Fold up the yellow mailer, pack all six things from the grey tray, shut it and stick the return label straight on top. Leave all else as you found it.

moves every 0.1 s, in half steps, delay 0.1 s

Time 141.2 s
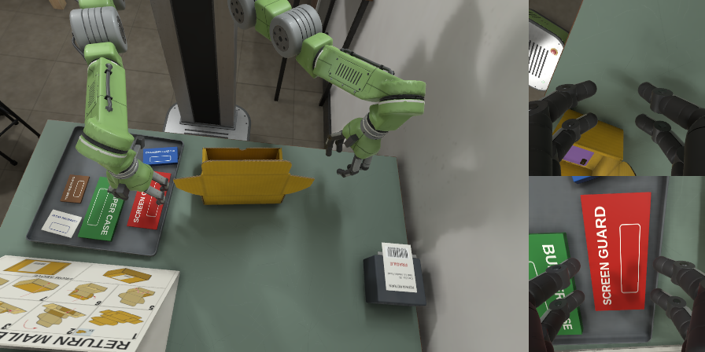C565 R442687321501600500599499488070t519457647i518543646m482543647r482457647e422630396 L570672342486599499545506411039t518528647i518472647m482472647r482528646e533626403

R498518504
R498538504498498501500
R498540504
R499530503497500499500
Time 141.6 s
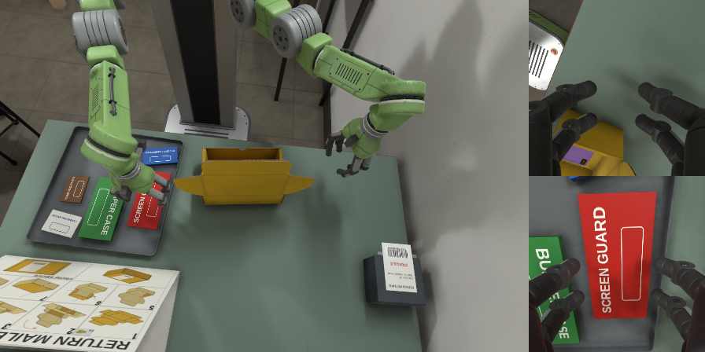C565 R442693321500600499599500489070t519457647i518543646m482543647r482457647e422632396 L570672342486599499545506411039t518528647i518472647m482472647r482528646e533626403

R499524503
R499520503
R498512504
hold
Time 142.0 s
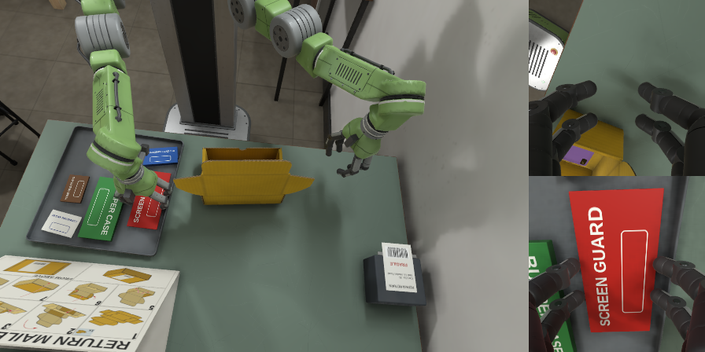C565 R443697321500600498599499489070t519457647i518543646m482543647r482457647e422635397 L570672342486599499545506411039t518528647i518472647m482472647r482528646e533626403

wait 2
Ri500495500m500495500r500505500
hold
Ri500495500m500495500r500505500
Ri500495500m500495500r500499500
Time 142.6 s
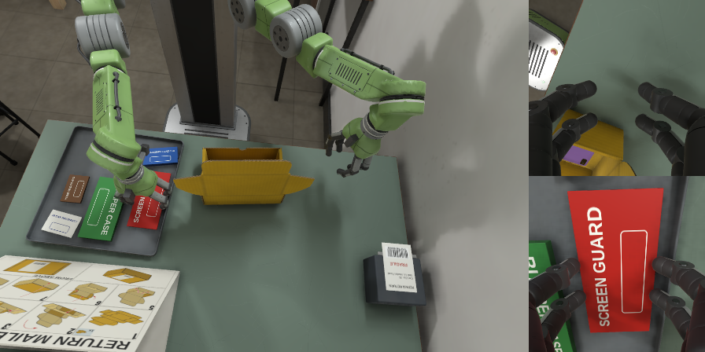C565 R443697321501600498599499489069t519457647i518542646m482541647r482459647e422635397 L570672342486599499545506411039t518528647i518472647m482472647r482528646e533626403

Ri500495500m500495500r500499500
Ri500495500m500495500
Ri500495500m500499500
Ri500495501
Rt500505499i500493499m500493499r500508499
Rt500511499i500485498m500484498r500516498
Rt500515498i500478496m500478496r500522496
hold
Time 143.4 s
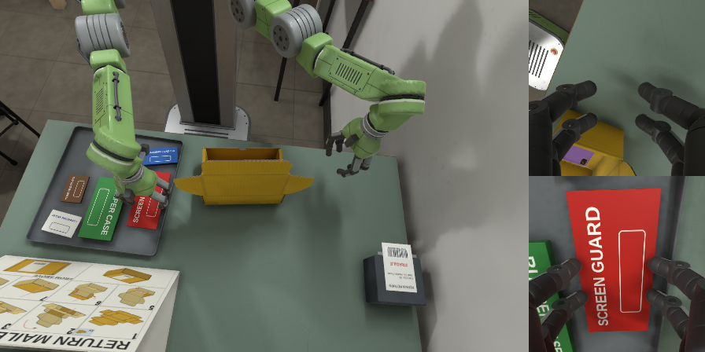C565 R443697321501600498599499489061t519460646i518538646m482538646r482461646e422635397 L570672342486599499545506411039t518528647i518472647m482472647r482528646e533626403

hold
R491504504
R489504505
R487506506
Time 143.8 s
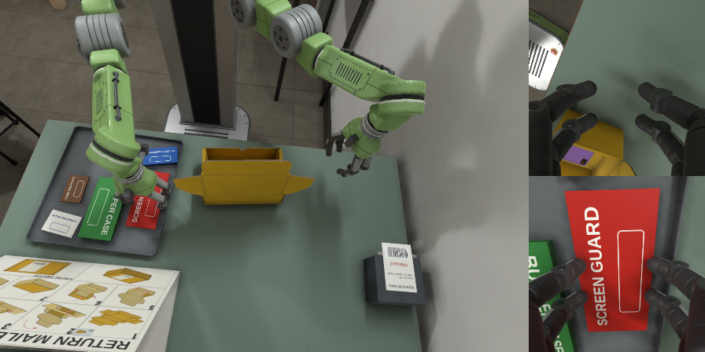C565 R442697321500600498599499489058t519463646i518537646m482537647r482460646e422635397 L570672342486599499545506411039t518528647i518472647m482472647r482528646e533626403

R489506505
hold
hold
R495500503
R495494503
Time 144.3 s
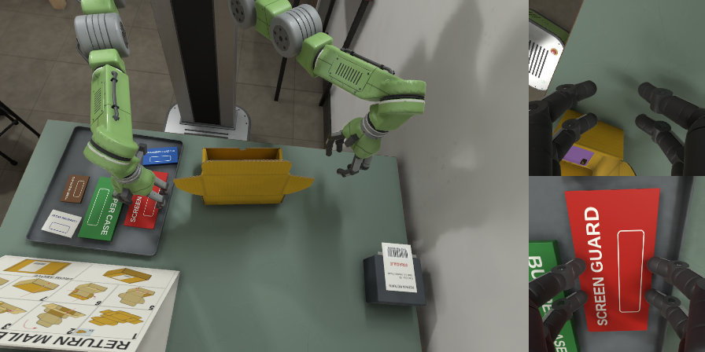C565 R441697321500600498599499489058t519463646i518537646m482537647r482460646e421635397 L570672342486599499545506411039t518528647i518472647m482472647r482528646e533626403

R497486502
R498476501
R499472503
R499474503
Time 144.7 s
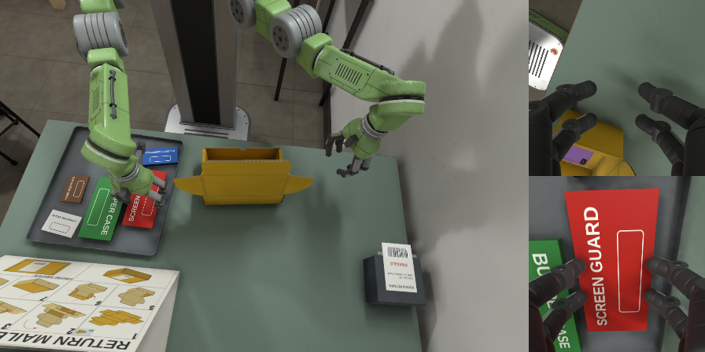C565 R441694321500600498599500489058t519463646i518537646m482537647r482460646e421634398 L570672342486599499545506411039t518528647i518472647m482472647r482528646e533626403

R499478503
R497482502
hold
hold
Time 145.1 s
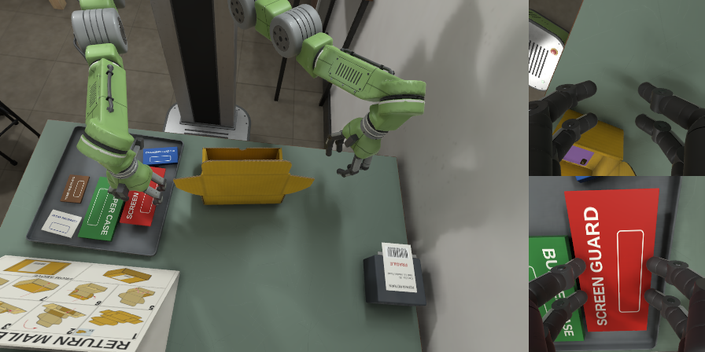C565 R441690321500600498599500489058t519463646i518537646m482537647r482460646e421632398 L570672342486599499545506411039t518528647i518472647m482472647r482528646e533626403

hold
R507480514500490500500
R518462526500478500500
R526448535500468500500
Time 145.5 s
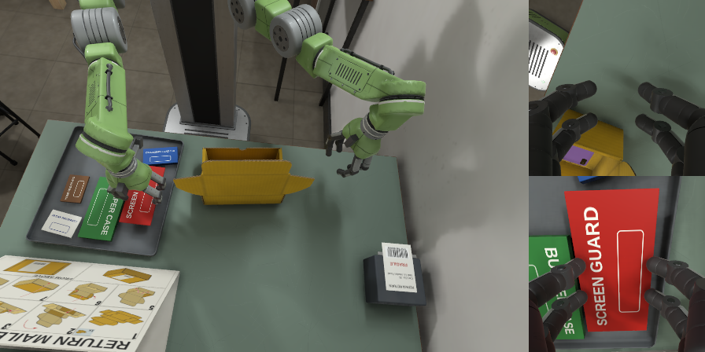C565 R442687323500600498600500493058t519463646i518537646m482537647r482460646e422631399 L570672342486599499545506411039t518528647i518472647m482472647r482528646e533626403

R530446540500458500500
R529456539501452502500
R525470534503450501500
R520480530503448501500
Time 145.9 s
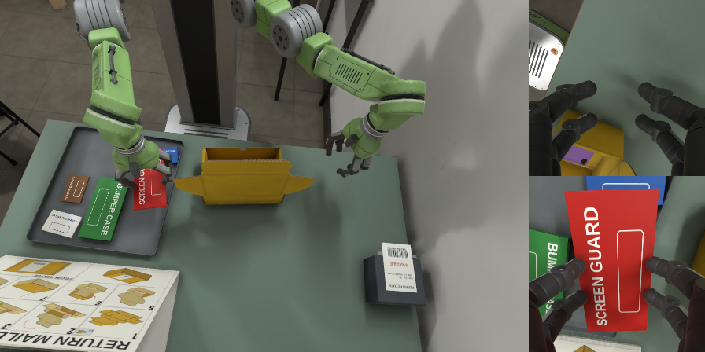C565 R447678330500600498598500520058t519463646i518537646m482537647r482460647e423629404 L570672342486599499545506411039t518528647i518472647m482472647r482528646e533626403

R517486525502448499500
R516490523501450502500
R516492523501452502500
R517494522500452500500
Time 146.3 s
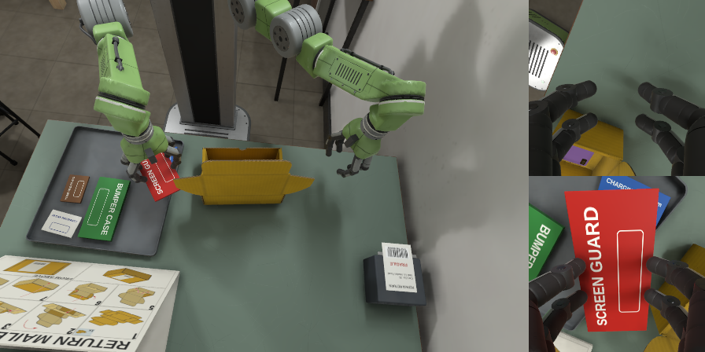C565 R452675335500600499584500555058t519463646i518537646m482537647r482460647e424629406 L570672342486599499545506411039t518528647i518472647m482472647r482528646e533626403

R519496521500450500500
R523496520501450502500
R528498520503450501500
R542496515502450499500
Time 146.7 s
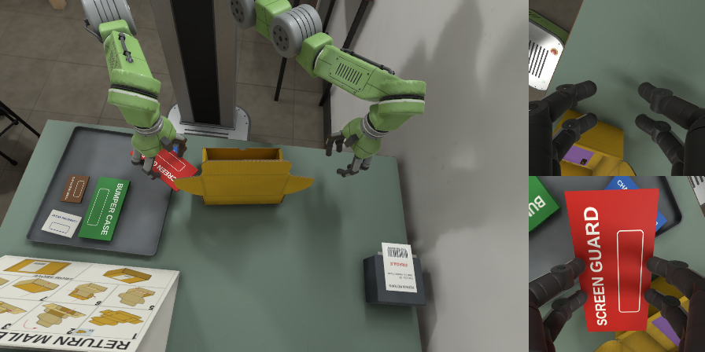C565 R457674340500600499554501584058t519463646i518537646m482537647r482460647e426630408 L570672342486599499545506411039t518528647i518472647m482472647r482528646e533626403

R555496513500450500500
R582498507500456500500
R602500501500462500500
R616500493499468498500
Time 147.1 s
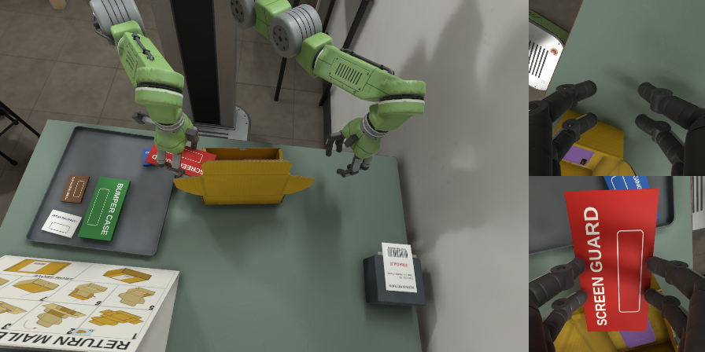C565 R469674342500600500526500597058t519463646i518537646m482537647r482460647e431630407 L570672342486599499545506411039t518528647i518472647m482472647r482528646e533626403

R620500491499474498500
R618500492499476498500
R609504493499478498500
R578524493498484497500
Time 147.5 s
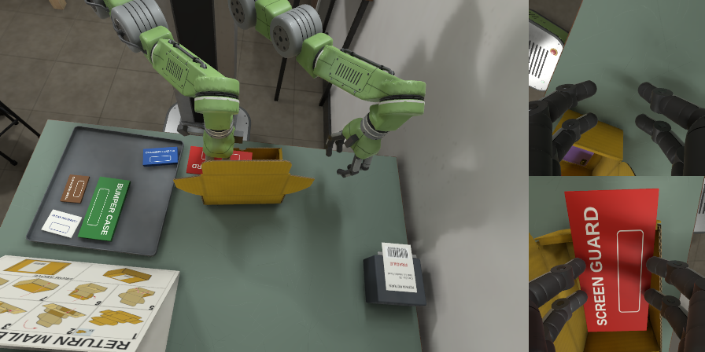C565 R494675340499600501504499600058t519463646i518537646m482537647r482460647e446626399 L570672342486599499545506411039t518528647i518472647m482472647r482528646e533626403

R543546492496492498500
R517562493
R504566495498500497500
R498558497
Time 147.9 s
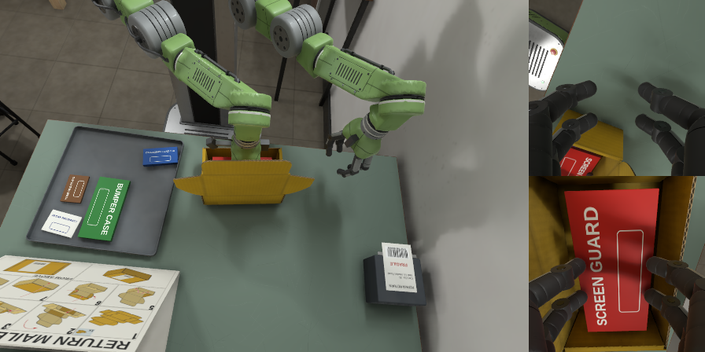C565 R506683338498600500496499600058t519463646i518537646m482537647r482460647e454626395 L570672342486599499545506411039t518528647i518472647m482472647r482528646e533626403

R496544498
R496532501
R497524502
R497512502
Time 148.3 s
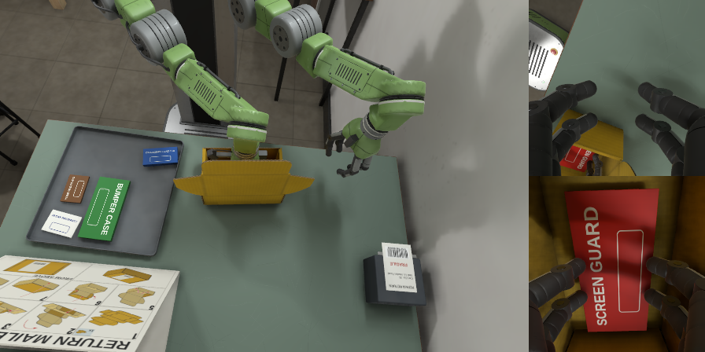C565 R506694338500600500496500600058t519463646i518537646m482537647r482460647e454631395 L570672342486599499545506411039t518528647i518472647m482472647r482528646e533626403

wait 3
Rt500509499i500483497m500482497r500519497
Rt500502500i500493499m500493499r500509499
Rt500494500i500505500m500505500r500498500
Rt500491500i500510500m500510500r500494500
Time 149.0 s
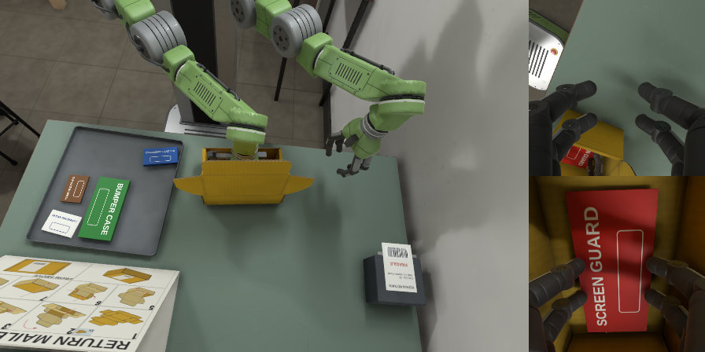C565 R506695338500600500496500600058t519462647i518537646m482537647r482460647e454632395 L570672342486599499545506411039t518528647i518472647m482472647r482528646e533626403

Rt500490500i500512500m500511500r500492500
R497502502t500496500m500509500r500492500
Ri500506500m500504500
Rm500501500r500499500
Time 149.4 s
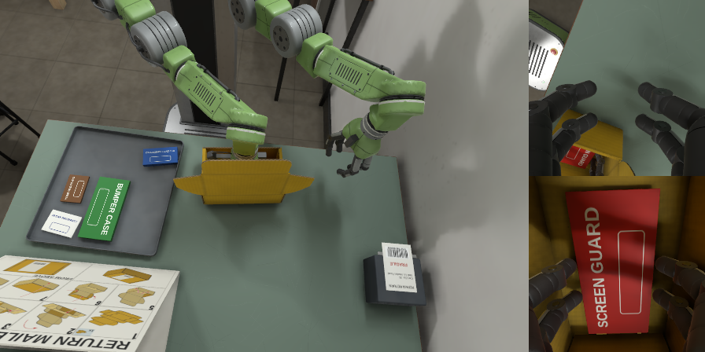C565 R506696337500600500496500600077t519453647i518547647m482547647r482453647e454632395 L570672342486599499545506411039t518528647i518472647m482472647r482528646e533626403

R498490504m500499500r500501500
R498474504t499500500
R499450506i500500499
R498428508i500498500r500501500
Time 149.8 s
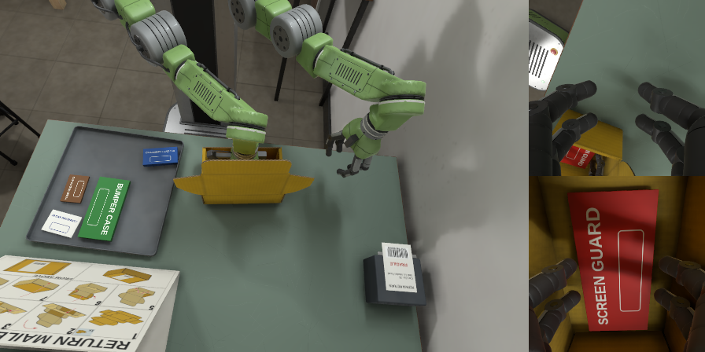C565 R506693338500600500496500600079t519454647i518549647m482547647r482453646e454631395 L570672342486599499545506411039t518528647i518472647m482472647r482528646e533626403

R479420512500508500500i500498500e492482503
R447422514501522502500e473494511
R411442515501536502500
R381468513500546500500t501500500
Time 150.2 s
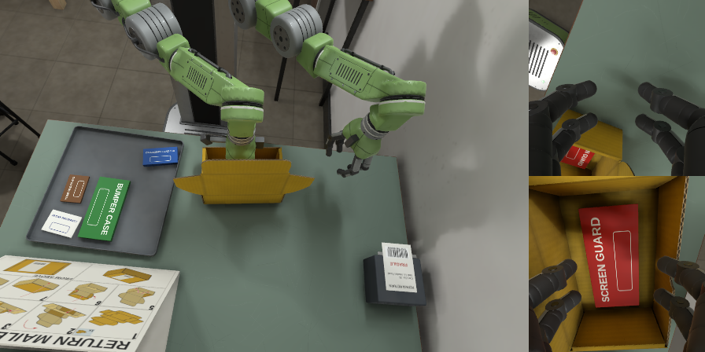C565 R501678339500600499503501600077t518454647i518547647m482547647r482453646e451628397 L570672342486599499545506411039t518528647i518472647m482472647r482528646e533625403

R366490514503552501500
R365494512503556501500
R372496507504558502500
R380498497502558503500
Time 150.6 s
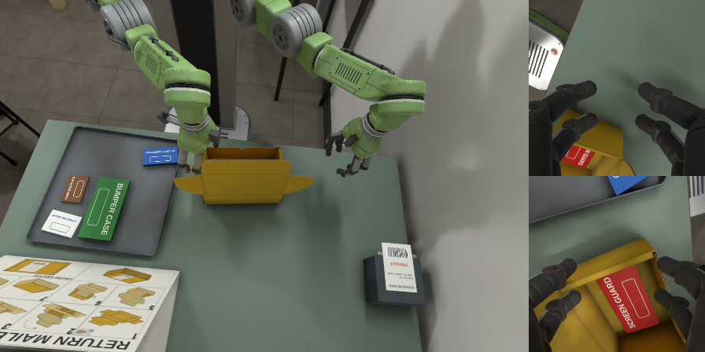C565 R475673341501600499538501592077t519454647i518547647m482547647r482453646e434631405 L569672342486599499545506411039t518528647i518472647m482472647r482528646e533625403

R392500484501558502500
R402504473501560502500
R413504465501558502500
R421504459501558502500
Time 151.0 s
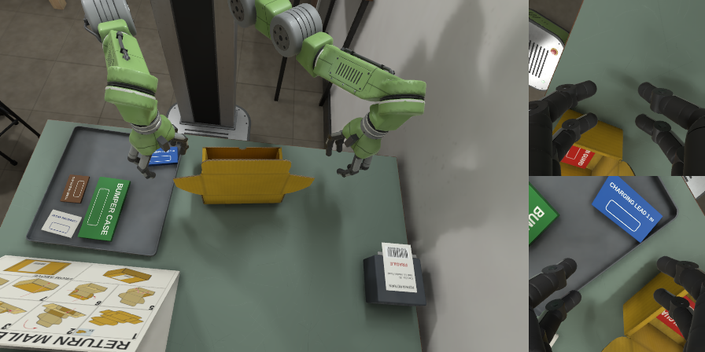C565 R450674337500600499577500564077t519454647i518547647m482547647r482453646e423630407 L570672342486599499545506411039t518528647i518472647m482472647r482528646e533625403

R425506454501558502500
R427506453500558500500
R425506454498556501500
R425508454498556501500
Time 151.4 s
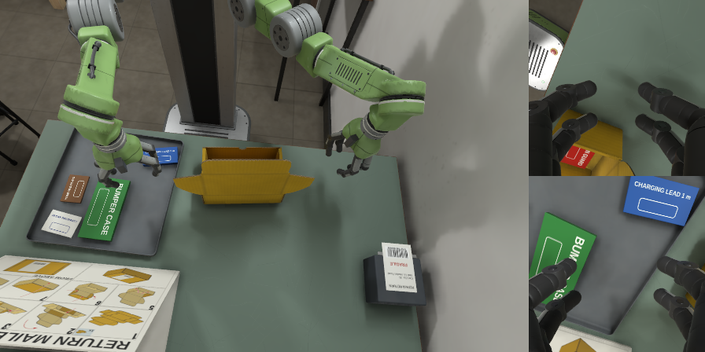C565 R437675328500600501595500531077t519454647i518547647m482547647r482453646e419627401 L570672342486599499545506411039t518528647i518472647m482472647r482528646e533625403

R427520453497552499500
R427538453497544499500
R438550462498528501500
R456550474
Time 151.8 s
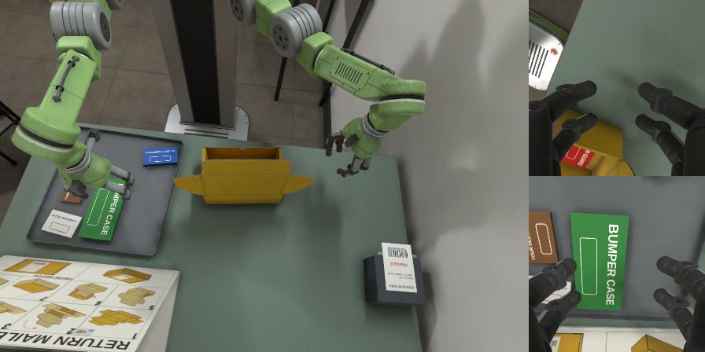C565 R421680317500600501600500493077t519454647i518547647m482547647r482453646e414627393 L570672342486599499545506411039t518528647i518472647m482472647r482528646e533625403

R475536485
R489516495496500501500
hold
hold
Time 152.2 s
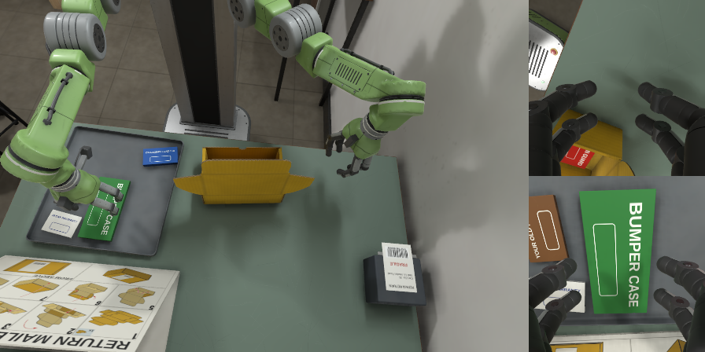C565 R415687313500600500599500488077t519454647i518547647m482547647r482453646e411630390 L570672342486599499545506411039t518528647i518472647m482472647r482528646e533625403

hold
R502516503
R503532505499500498500
R502534506
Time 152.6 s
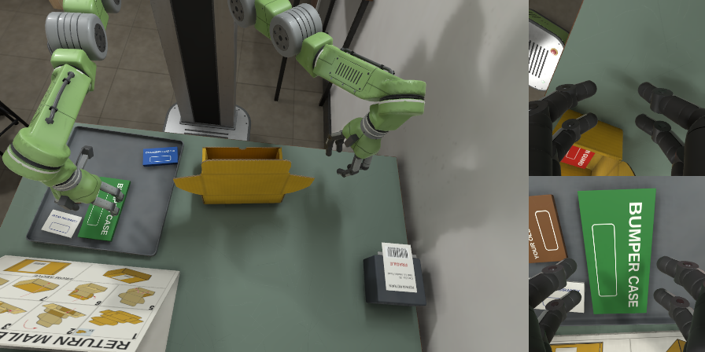C565 R415689313500600500599500488077t519454647i518547647m482547647r482453646e412631391 L570672342486599499545506411039t518528647i518472647m482472647r482528646e533625403

R500526507
R501520504497500499500
R499518503
R498510501
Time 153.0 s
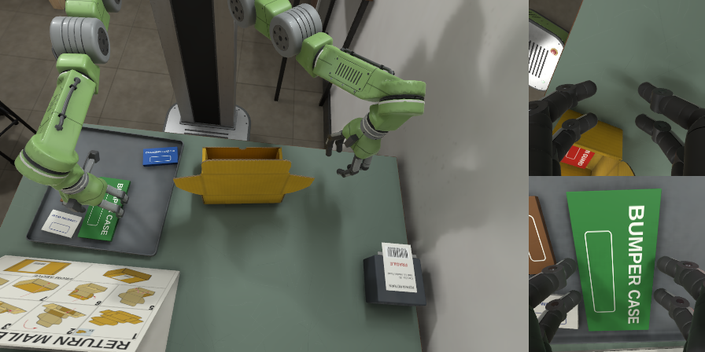C565 R416695314500600499599500488077t519454647i518547647m482547647r482453646e412634392 L570672342486599499545506411039t518528647i518472647m482472647r482528646e533625403

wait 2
R499500503i500497500m500497500r500503500
Ri500495500m500495500r500505500
Ri500499500r500501500
Rt500503500i500496500r500504500
Rt500507500i500491500m500492500r500510500
hold
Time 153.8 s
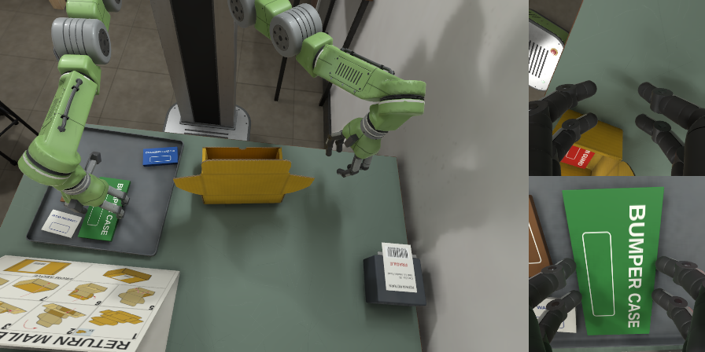C565 R416696314500600498599499488075t519454647i518545647m482545647r482454646e412635392 L570672342486599499545506411039t518528647i518472647m482472647r482528646e533625403

Rt500507500i500491500m500492500
Rt500508499i500490499m500491499r500510499
Rt500508499i500489499m500490499r500511499
Ri500489499m500489499r500513499
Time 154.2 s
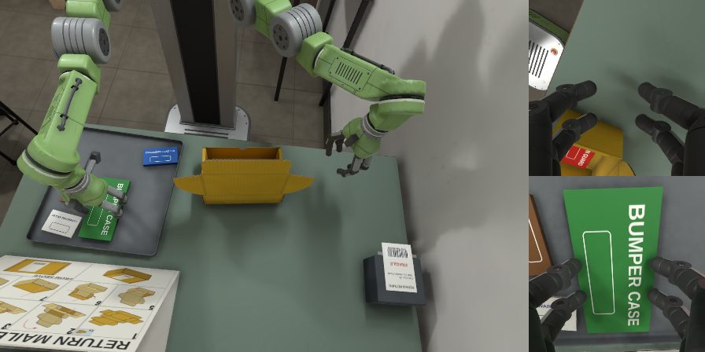C565 R416696314500600498599499488063t519460646i518540646m482540647r482459647e412634392 L570672342486599499545506411039t518528647i518472647m482472647r482528646e533625403

Rt500506499i500487498m500487498r500514498
Rt500507499i500486498m500486498r500516498
R498500504t500508499i500485498m500485498r500517498
R498494504t500509499i500483498m500483497r500519497
R497486502t500510499i500482497m500482497r500520497
R498478501t500511498i500481496m500481496r500522496
R499472503t500512498i500480496m500480496
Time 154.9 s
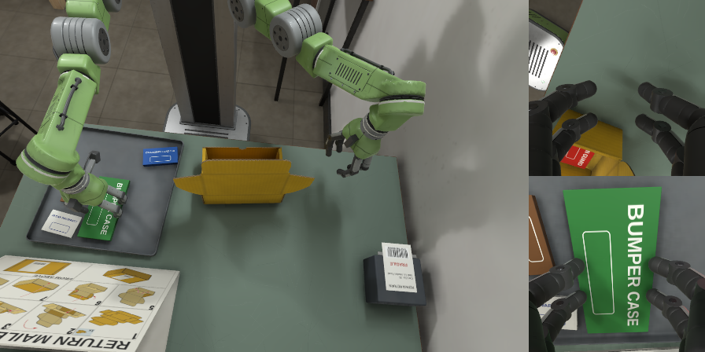C565 R416695314500600498599499488061t519462646i518539646m482539647r482459647e412634392 L570672342486599499545506411039t518528647i518472647m482472647r482528646e533625403

R499472503
R498478504
R498482501
R498490501502500499500
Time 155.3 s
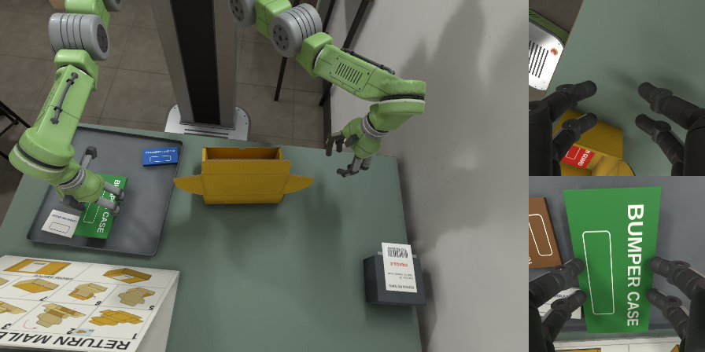C565 R416689314500600498599499488061t519462646i518538646m482539647r482459647e412632392 L570672342486599499545506411039t518528647i518472647m482472647r482528646e533625403

hold
hold
hold
R510482510500490500500
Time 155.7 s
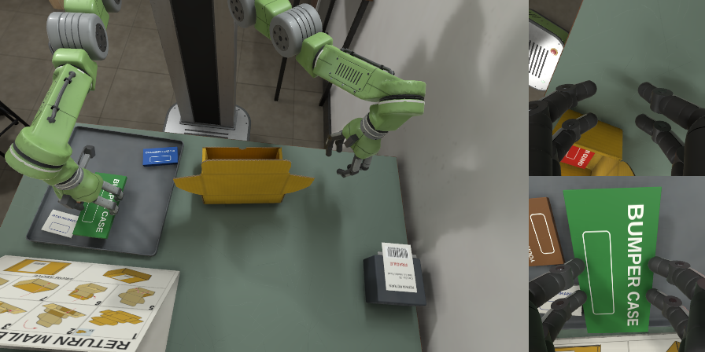C565 R416688314501600499599499488061t519462646i518538646m482539647r482459647e412631392 L570672342486599499545506411039t518528647i518472647m482472647r482528646e533625403

R523462520500480500500
R537446530500468500500
R546442536500460500500
R553452539500454500500
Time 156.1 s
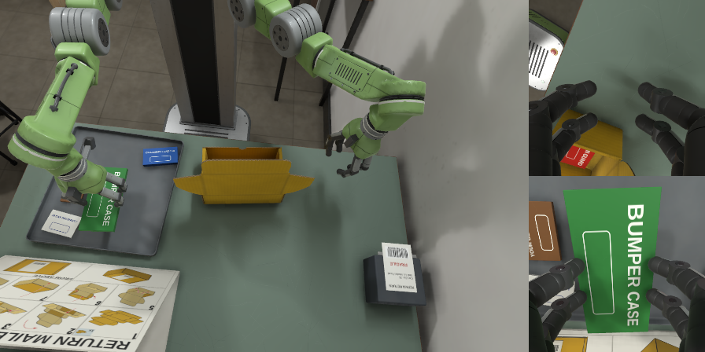C565 R421682317501600499600499501060t519462646i518538646m482539647r482459647e413629395 L570672342486599499545506411039t518528647i518472647m482472647r482528646e533625403

R553466539501450502500e520498518
R552480537503448501500e520504518
R551490536503448501500e518506516
R549494537502448499500e517506518
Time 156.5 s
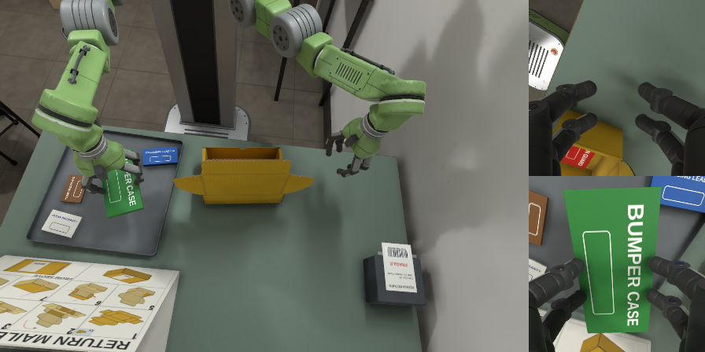C565 R432674325500600499593500536060t519462646i518538646m482538647r482459647e417628400 L570672342486599499545506411039t518528647i518472647m482472647r482528646e533625403

R550496538502450499500e518508519
R550494538500450500500
R550496538501450502500
R555496535500450500500
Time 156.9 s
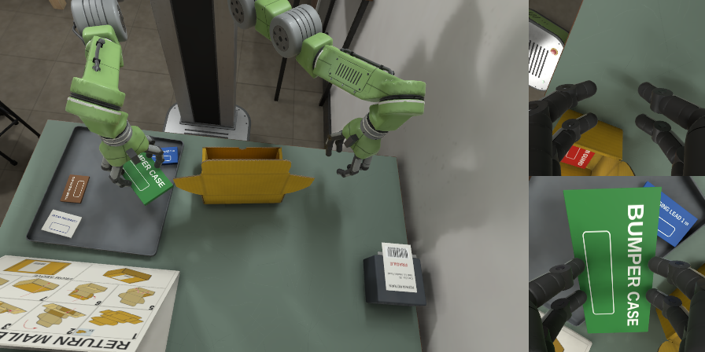C565 R444673334500600499570501572060t519462646i518538646m482538647r482459647e422630406 L570672342486599499545506411039t518528647i518472647m482472647r482528646e533626403

R559498533502450499500
R569496530502450499500
R583496526501450502500
R598498516500456500500
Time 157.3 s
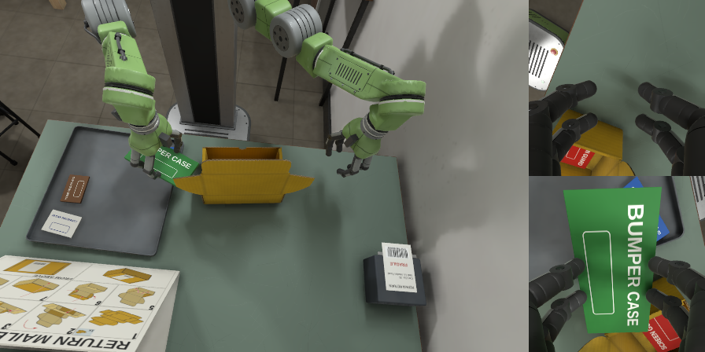C565 R456673340500600500543500590060t519462646i518538646m482538647r482459647e426631408 L570672342486599499545506411039t518528647i518472647m482472647r482528646e533626403

R613500506500462500500
R619500497500468500500
R621500493499472498500
R620500491498476497500
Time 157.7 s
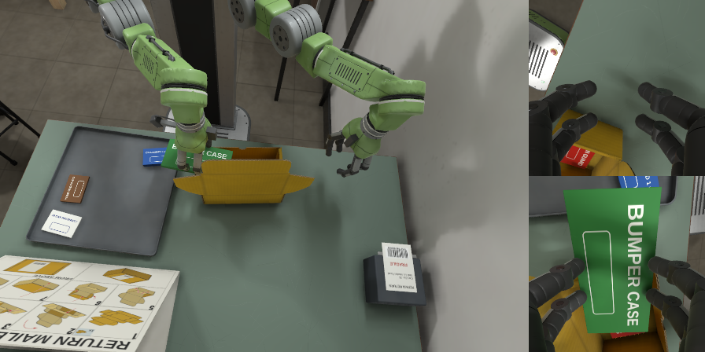C565 R479673341499600500515500599060t519462646i518538646m482538647r482459647e438629403 L570672342486599499545506411039t518528647i518472647m482472647r482528646e533626403

R610502491499478498500
R581518491499484498500
R550540492498490497500
R522558493
